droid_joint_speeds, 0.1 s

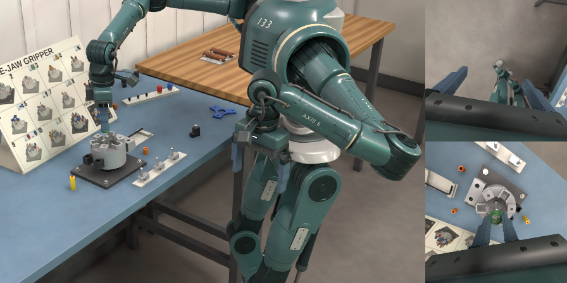R joints 98 15 -112 75 -78 72 -119, 527 -58 149, 1 1 -100, 6 100 1, 23. L joints -43 65 64 135 90 -115 61, 232 420 238, -1 -1 -100, 58 -82 0, 110. Torso joints 484. Base. Camera 603 1492 945, -21 -85 -48, -97 23 3

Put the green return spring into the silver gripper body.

[0.00, -0.07, -0.04, 0.00, -0.04, 0.02, 0.08, 0.82, 0.00, 0.00, 0.00, 0.00, 0.00, 0.00, -0.01, 0.00, 0.000, 0.000, 0.000, 0.00]
